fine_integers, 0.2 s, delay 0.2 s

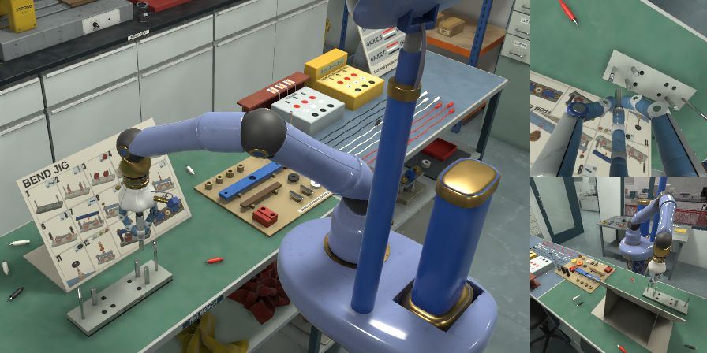R 468 330 151, 1 -1 -100, 10 100 -1, 7, tips 0 -11 146, 10 6 146, -9 5 146. Base. Camera -541 1114 1218, 51 -64 -58, -75 -66 5
46758,32967,15061,1492,31311,-158,665,0,-1134,14622,1041,592,14618,-920,538,14634,0,0,0

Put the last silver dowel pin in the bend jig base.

43586,44491,14865,-1527,31279,-104,0,0,-157,14126,-235,-128,13902,356,-249,13843,11,-17,-1
